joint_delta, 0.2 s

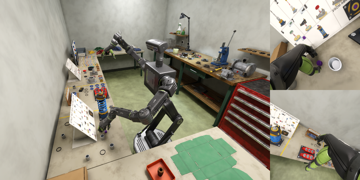R joints 143 70 -97 106 -88 102 -135, 400 -361 524, 0 0 -100, 98 -20 0, 96, tips 15 -13 123, 24 106 124, 6 106 125, -10 41 66, -22 39 60. L joints 65 27 -91 82 32 -59 71, 573 100 37, 0 1 -100, -100 2 0, 43, tips 15 -17 124, 24 -75 125, 6 -76 125, -10 -40 66, -22 -39 60. Torso joints 462. Base. Camera 607 951 929, -30 -80 -51, -94 35 0

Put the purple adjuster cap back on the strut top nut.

Rt500500500i500500500m500500500r500500500l500500500 L484493498480485516503493t500496500i500504500m500505500l501500500
